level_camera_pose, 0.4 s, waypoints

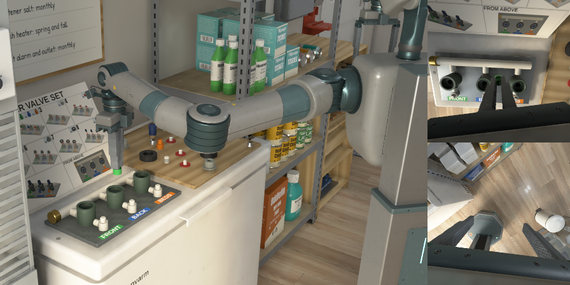R 600 529 2076, 0 100 0, 97 0 23, 128. L -251 724 1508, 0 100 0, 37 -1 93, 12. Base. Camera 1691, 1 40 92, 100 -4 0
R650632769500600500597500523128 L437681627500600500537499593012 B500500500

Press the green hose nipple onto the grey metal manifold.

L435681584500600500537500593000
